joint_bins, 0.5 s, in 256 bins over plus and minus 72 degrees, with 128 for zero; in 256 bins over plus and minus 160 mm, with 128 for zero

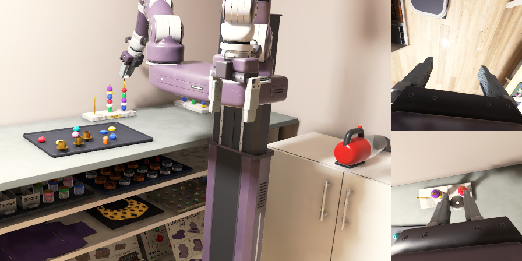R joints 118 63 -10 89 58 17 99, -164 -738 207, 1 -53 -85, -100 -1 0, 30. L joints 34 8 20 115 0 37 -34, 323 364 309, 0 0 -100, 0 100 0, 94. Torso joints 871. Base. Camera 1077 1025 534, -67 -69 -26, -72 69 5

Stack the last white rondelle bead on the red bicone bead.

129 130 127 124 119 130 137 54 128 128 128 128 128 128 128 255 128 128 128 128
